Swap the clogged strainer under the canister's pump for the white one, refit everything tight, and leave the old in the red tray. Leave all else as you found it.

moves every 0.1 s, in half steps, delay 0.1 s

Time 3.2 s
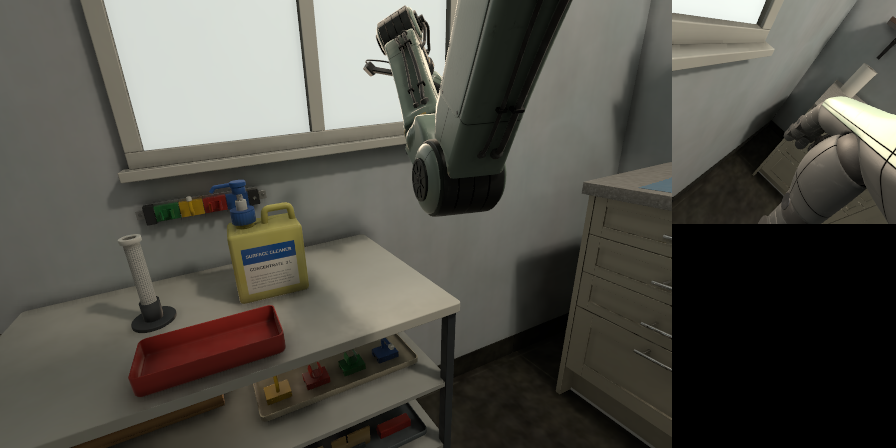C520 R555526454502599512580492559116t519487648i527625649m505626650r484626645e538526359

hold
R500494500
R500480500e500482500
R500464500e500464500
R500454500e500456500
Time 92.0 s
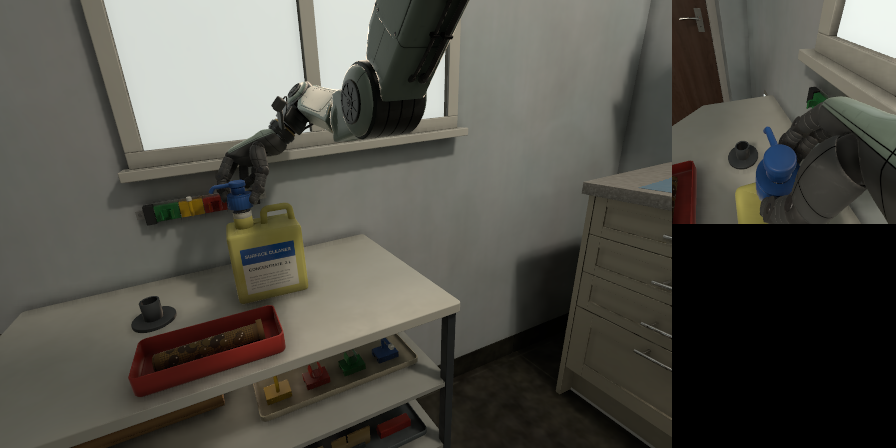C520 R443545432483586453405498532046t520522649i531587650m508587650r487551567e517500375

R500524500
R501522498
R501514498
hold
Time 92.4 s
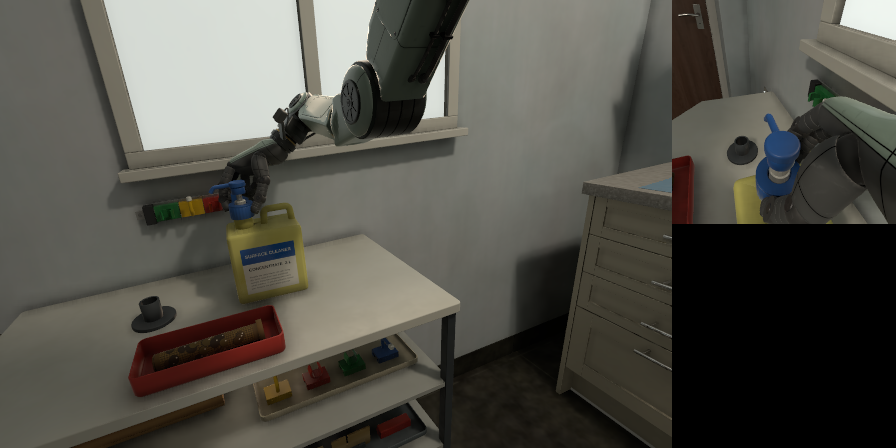C520 R443550432482586453405498531046t521522649i531587650m508587649r487551567e517500375

R500508500501500498500
hold
hold
R503500499
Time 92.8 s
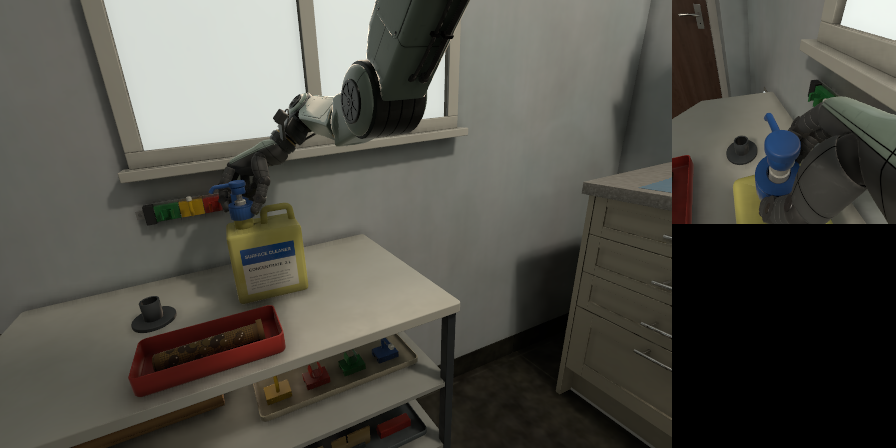C520 R443550432482587454405497531046t521522649i531587650m509586649r487551567e517500375

R503494499
R500496500
hold
hold
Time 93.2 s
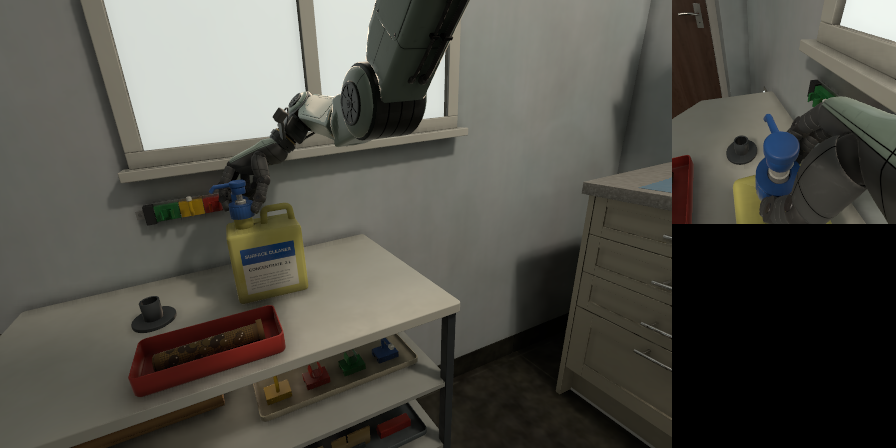C520 R443549432483587453405498531046t520522649i531587650m508587650r487551567e517500374

hold
hold
hold
R501502498
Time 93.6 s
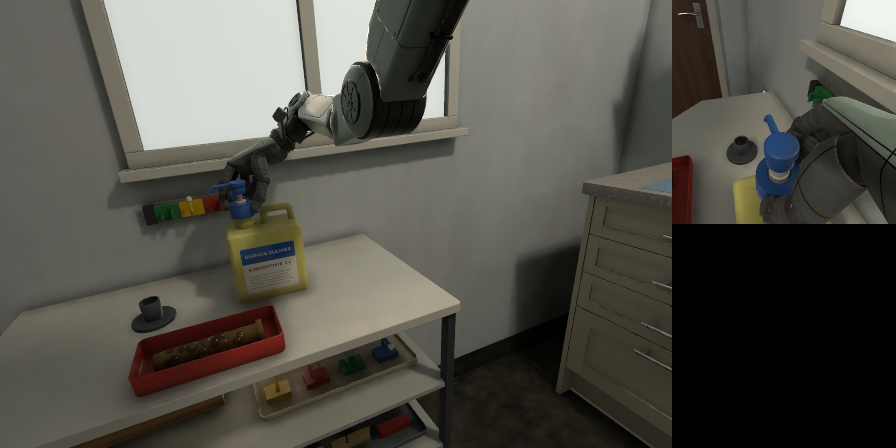C520 R443549432483587453405498531046t520522649i531587650m508587650r487551567e517500375

R501506498
R501508498t501526494i498485497
R502510501
hold
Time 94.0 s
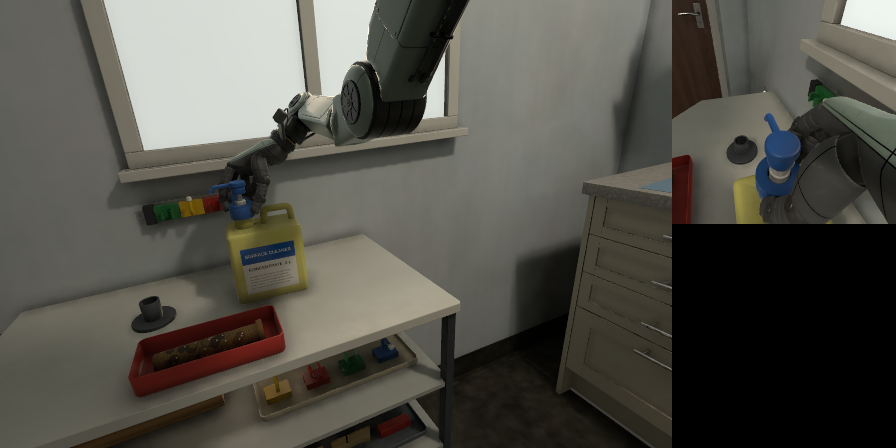C520 R443550432483587453405498531046t520522649i531587650m508587649r487551567e517500375

hold
R500506500
R501504498
hold
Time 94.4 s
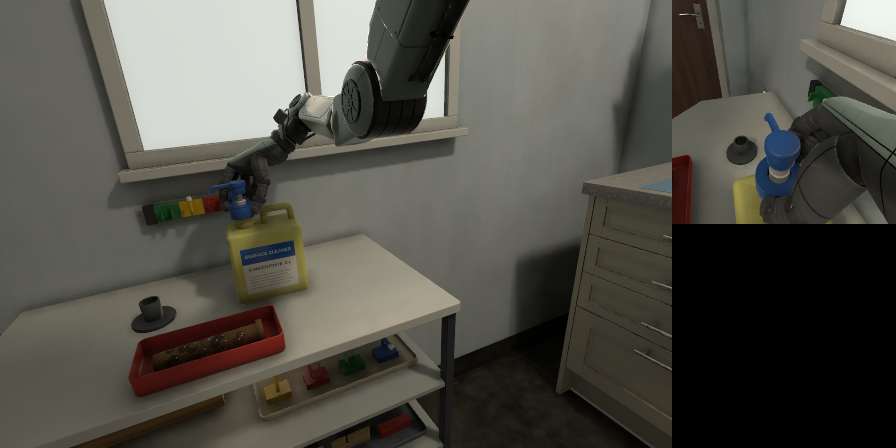C520 R443550432482587454405497531046t520522649i531587650m508587649r487551567e517500374

R500504500
R499502502
R500502500
R500500500
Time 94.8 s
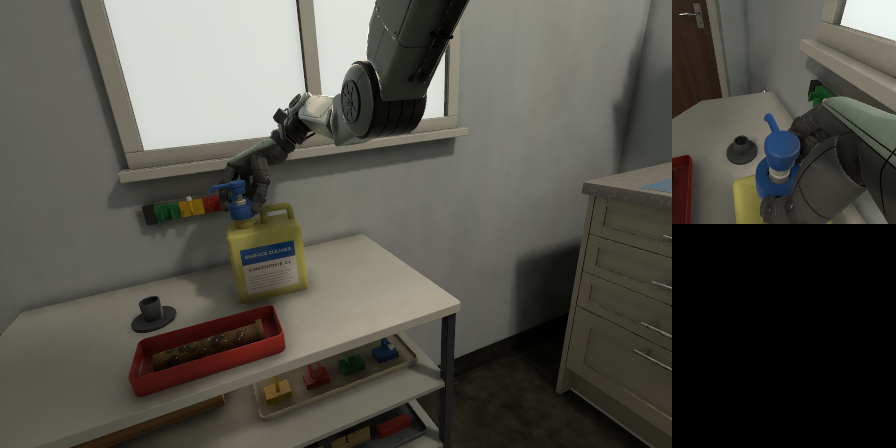C520 R443550432483587453405498531046t520522649i531587650m508587649r487551567e517500375

R501500503
R504502501
R502504501
R500506500
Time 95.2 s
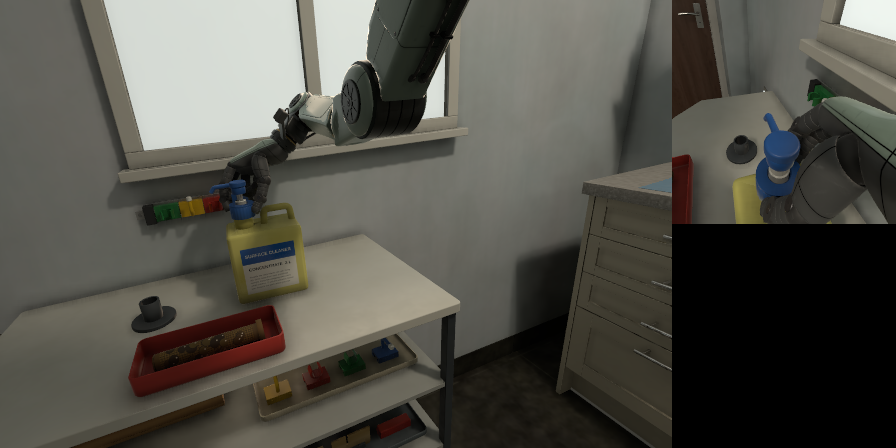C520 R443550432483587453405498531046t520522649i531587650m508587649r487551567e517500375

hold
R501506498
R501504498
R501502496
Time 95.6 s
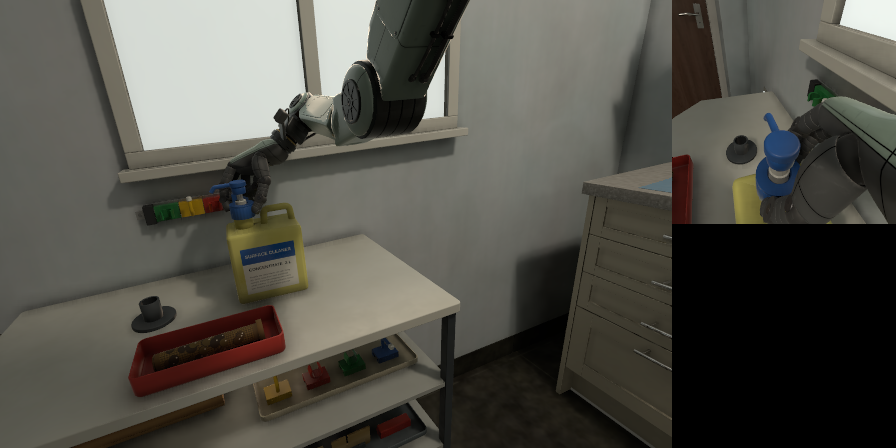C520 R443550432482587454405498531046t520522649i531587650m508587649r487551567e517500375

hold
R500502494
R499502491
R500504494
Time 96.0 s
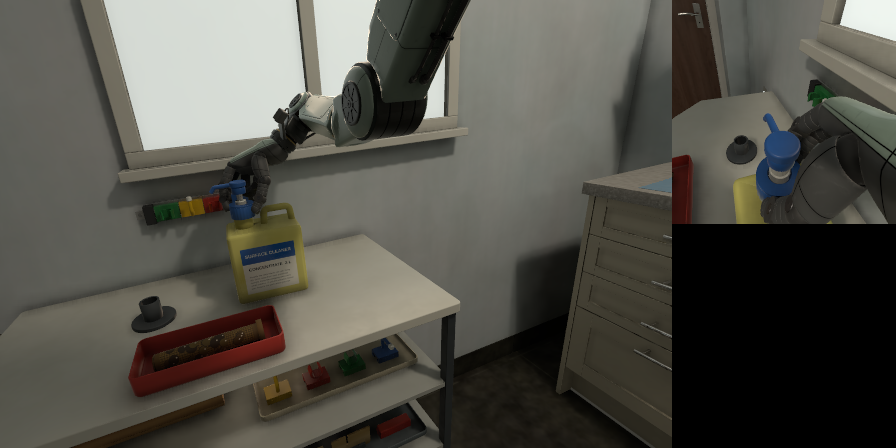C520 R443550432482587454405498532046t519522649i531587650m508587650r487551567e517501374

R501506496
R503506499
R502508501
hold
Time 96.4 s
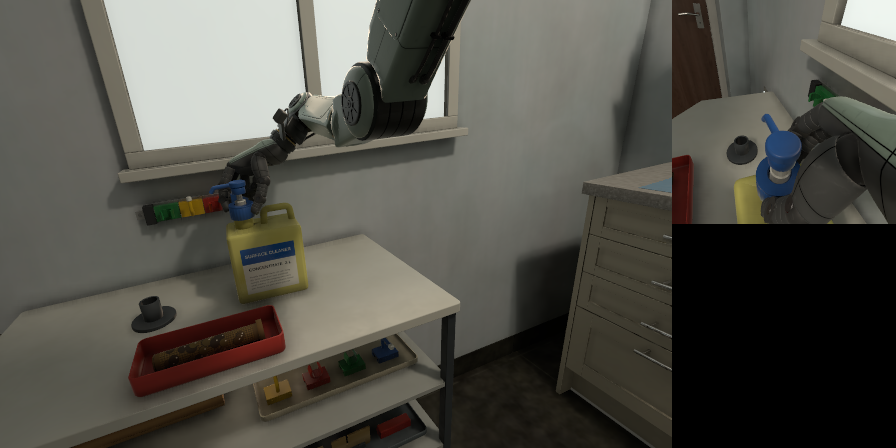C520 R443550432482587454405497531046t519522649i531587650m508587650r487551567e517501374

R501510498
R501508498
R501506498
hold
hold
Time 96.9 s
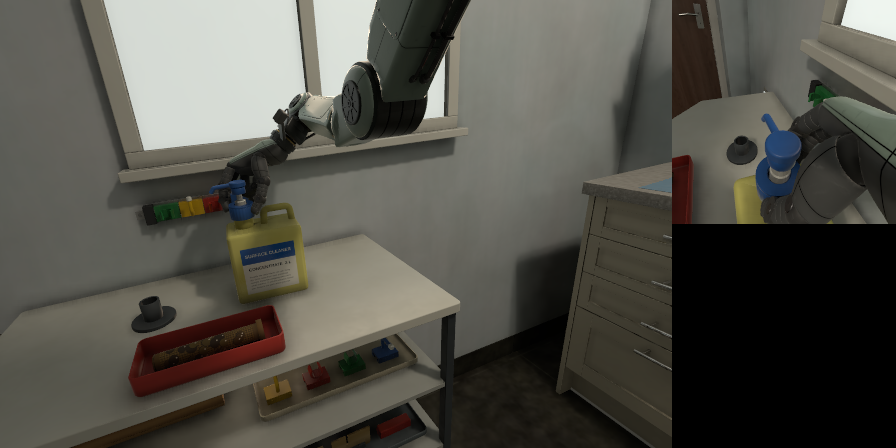C520 R443550432482587454405497531046t519522649i531587650m508587649r487551567e517500374

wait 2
R500508500
R499508497
R498504499
R499506502
hold
R500508500
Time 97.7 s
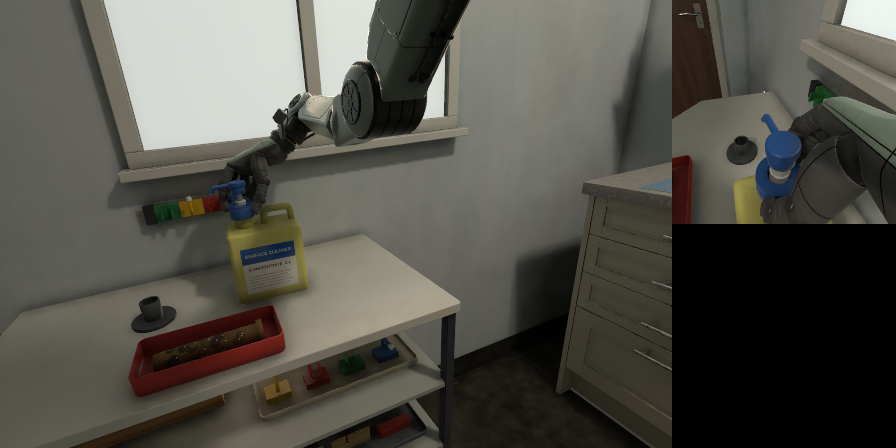C520 R443550432482587453405498531046t520522649i531587650m508586649r487551567e517500375

hold
hold
R499504502
R497502503
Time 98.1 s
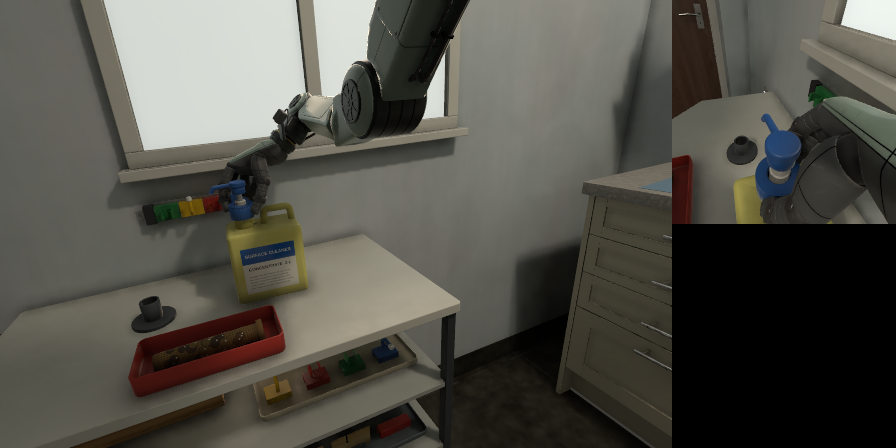C520 R443550432482587454405497531046t520522649i531587650m508586649r487551567e517500375

R496504505
R499502504
R502496501
R503498499
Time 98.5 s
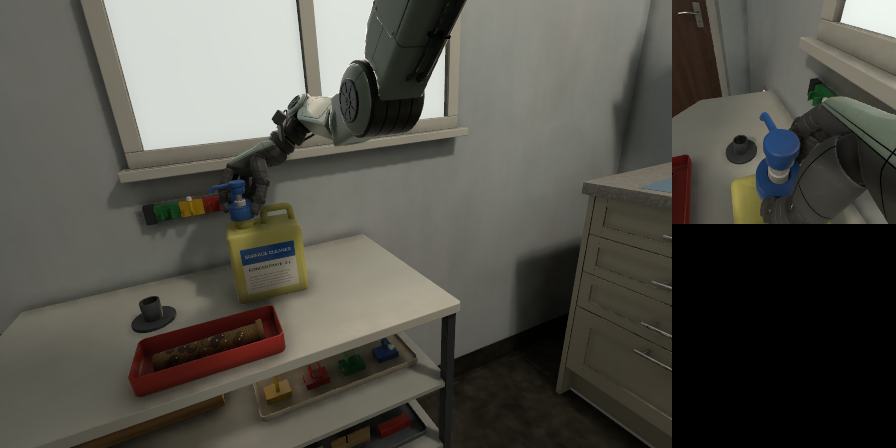C520 R443550433483587453405498531046t519522649i531587650m508586649r487551567e516500375

R501504498
R500508500498500499500
R500508500
R500508500
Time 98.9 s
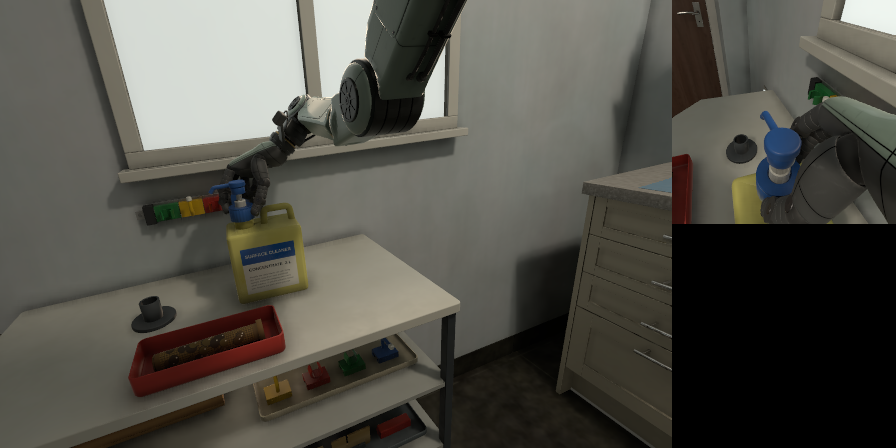C520 R443551433483586453405499531046t519522648i531587650m508587650r487551567e516499375

R501510498
R501510498498498499500
R500510500
R500510500497498497500
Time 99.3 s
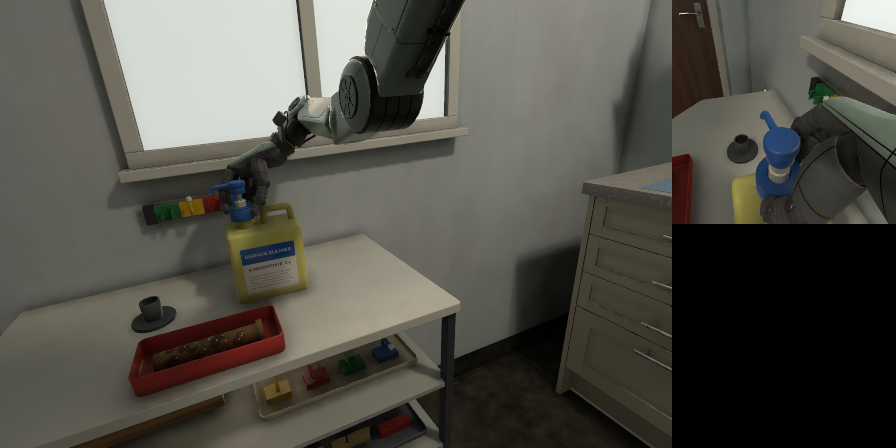C520 R443551433483586452405499531046t520522649i531587650m508586649r487551567e516498377

hold
hold
R501508498
R499502502500500500500
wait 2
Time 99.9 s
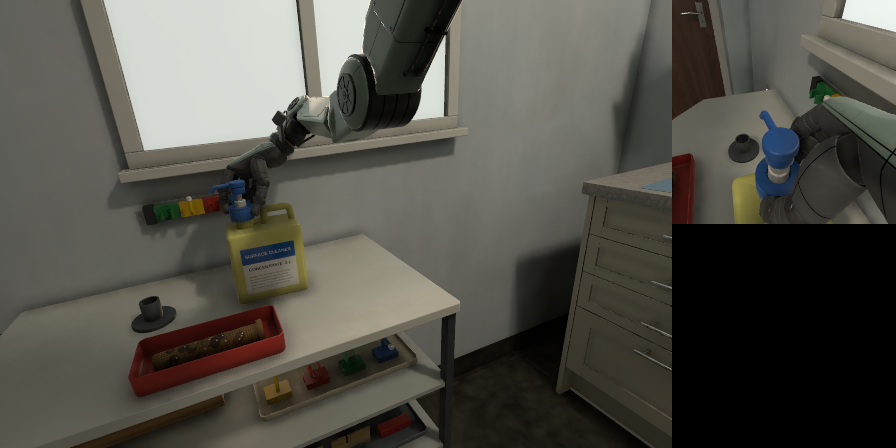C520 R443551433484586451405499530046t520522649i531587650m508586649r487551567e515498377

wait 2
R500502500501500498500t501516497i498491498m500493498
R500502500503500499500t500503500i500498500m500499500
Rt500499500i500501500m500501500
R500502500
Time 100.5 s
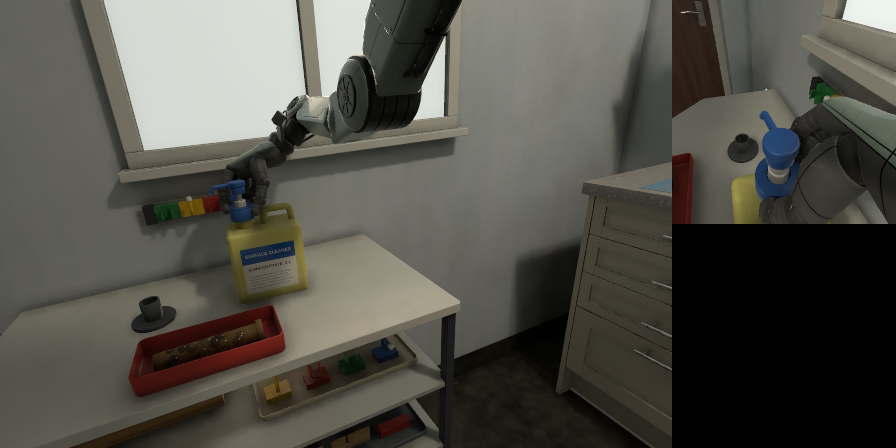C520 R442551433484586452405499530048t521520649i531588650m508587649r487551567e516498377

R500502500501500498500i500501500m500501500
R500502500503500499500t500499500i500501500m500501500
R500500500503500499500t500496500i500504500m500504500
R501498498505502498500t499494500i500508500m500508500r500498505
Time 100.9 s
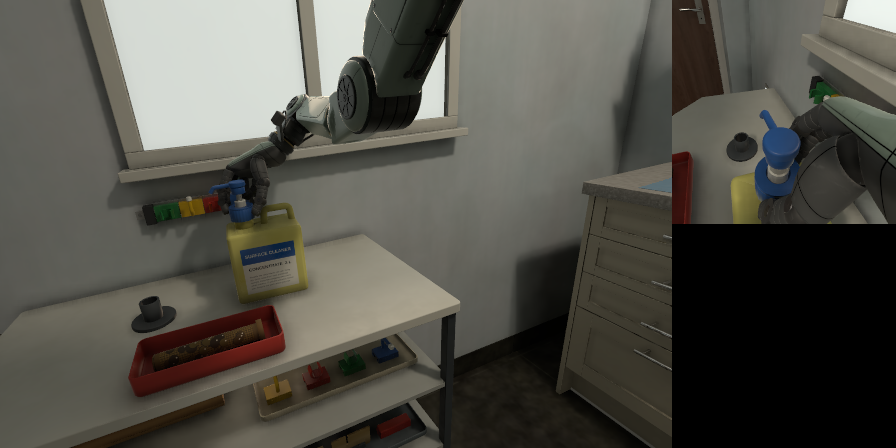C520 R443551433485587453405500530052t521519649i531590650m509589649r487551567e516498376

R499496496517502493500t499496500i499506500r500497507
R499496491531502490500t499500500r500497508
R498496489541502487500r500499507
R496496486546502484500
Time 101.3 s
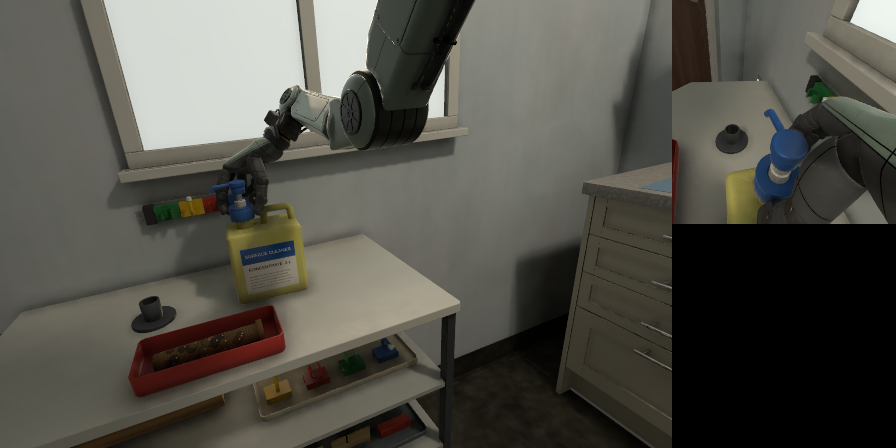C520 R443551433489594469405500532062t520515649i531596650m509596650r487548576e516503370

R495496490541504485500
R498496493534504487500r500500501
R499496496522504491500r500500501
R501496496510504495500
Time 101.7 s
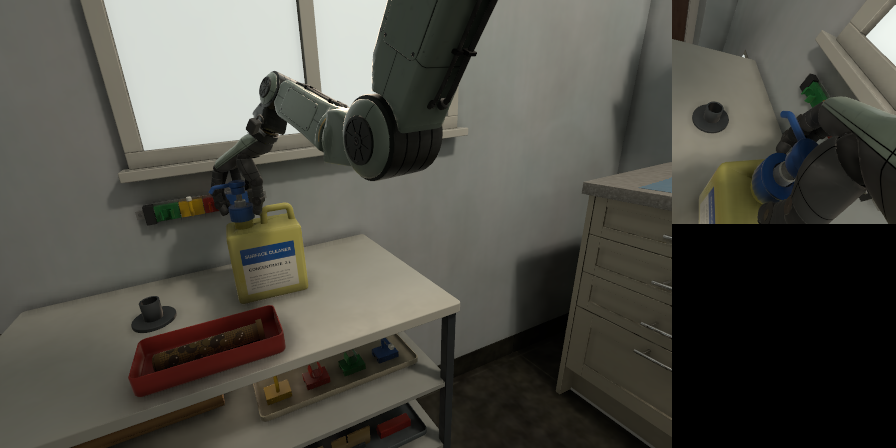C520 R443550432499600497406500535062t520516649i530596650m509596650r487548579e517511357

R501498496503504499500
hold
hold
Rt500501500i500499500m500499500
R500500500500502500500t500505500i500496500m500496500
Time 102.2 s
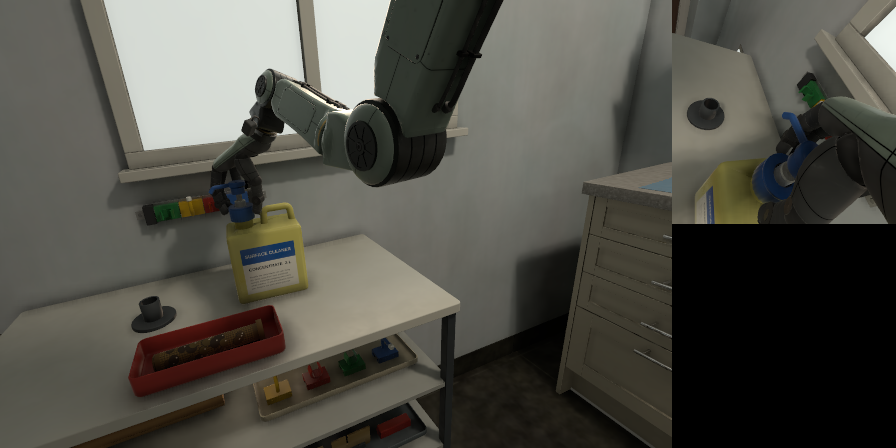C520 R443550431500600500407500537061t520516649i530596650m509596650r487548580e517512354

R500500500500504500500i500495500m500495500
R500500500500506500500t500505500i500495500m500495500
R500500500500508500500t500504500i500495500m500496500
R500500500500512500500t500504500i500499500m500496500
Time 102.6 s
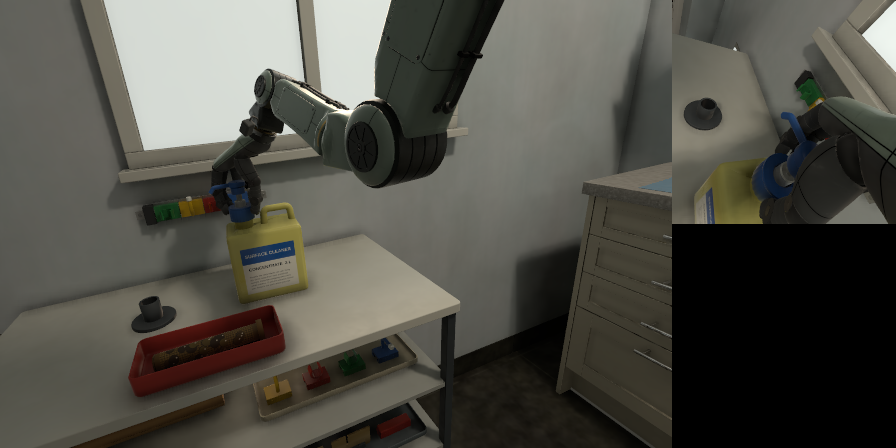C520 R443550431500600500408500540051t520521649i531591650m508591650r487548580e517513354

R500500500500530500500t500499500m499500500
R500502500500550500500t501505499i500497499m500498499r500500499
R501500498500560500500t501511498i500494499m500496499r500500497
R501500498500566500500t502516497i499492499m500493498r500500496
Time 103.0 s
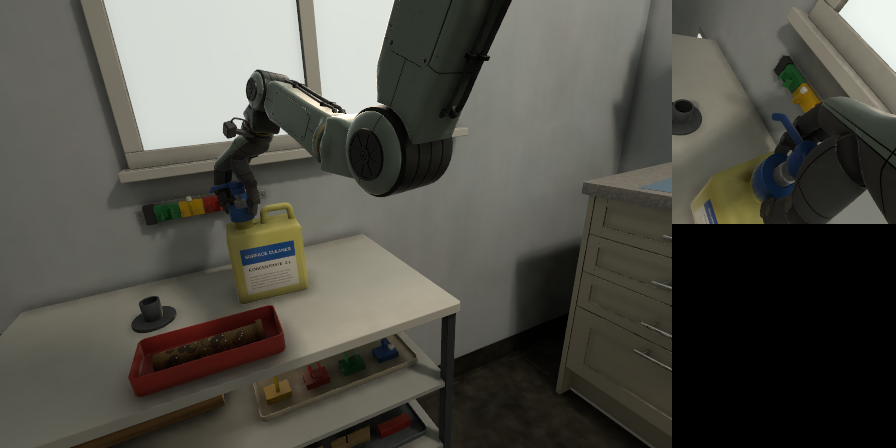C520 R443550431500600499427501568048t519523648i531590650m508590649r487548578e517515348

R498500499503566499500t502514498r500500496
R498500499503566499500t502515498i499491499m500492499r500500497
R500500500500568500500m500493499r500500497
R500500500500568500500i499492499r500501497
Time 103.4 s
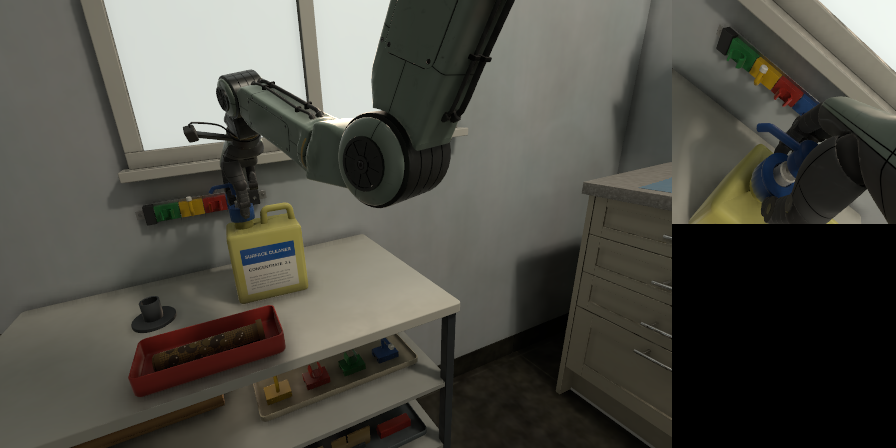C520 R443550431500600500463500593047t519523648i531589650m508588650r487548574e515516344

R498500499501568498500r500501497
R498500499501570498500r500501497
R499500502501574498500
R499500502501572498500r500501497
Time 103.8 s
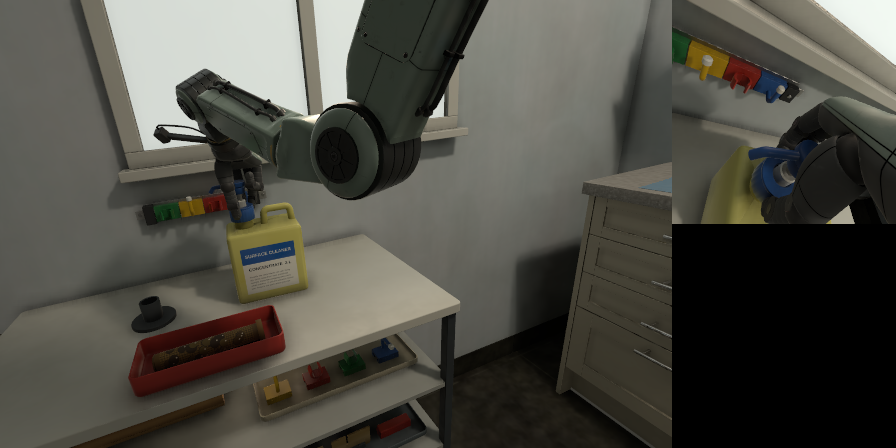C520 R443550431499600500516500599047t519523649i531589650m508588650r487550570e508513345

R499500502499564497500
R499500502499546497500
R499500502500522500500t503516497r500502499
R500500500500506500500
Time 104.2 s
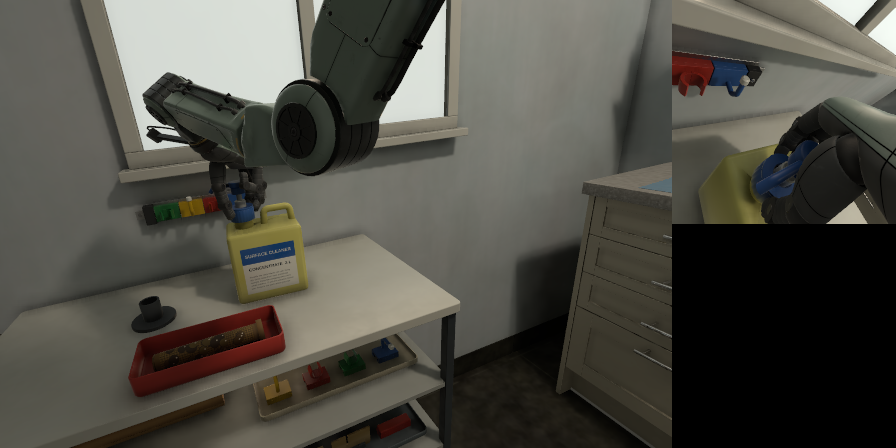C520 R443550431500600500554500584047t518522649i531588650m508588650r487551568e497506350

hold
R499500502
hold
Rt502513498i499494499m500495499
Rt501505500i500498500m500498500
R499500502500498500500t500499500i500501500m500501500
R499500502500496500500
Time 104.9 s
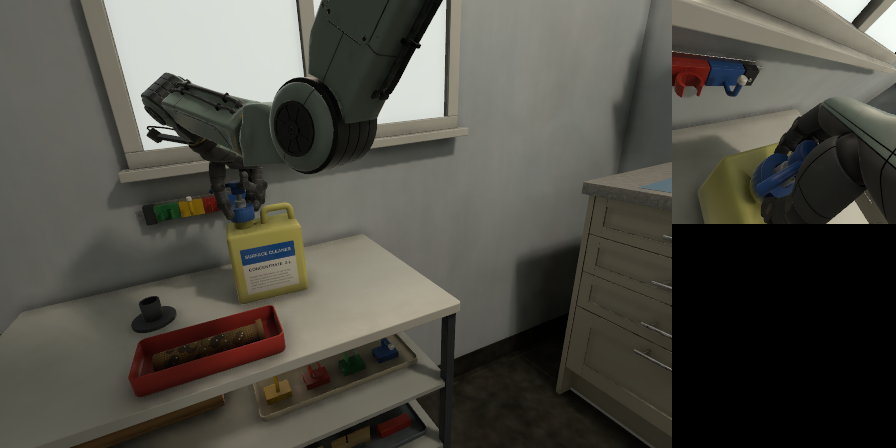C520 R443550431500600500555500584048t519522649i531589650m508588650r487552567e496506350

R499500502500494500500i500501500m500501500
R500500500500492500500t501500500i500501500m500501500
R500500500500488500500t501498500i500503500m500503500
R502500501498472499500t501495500i500506500m500505500r500499503
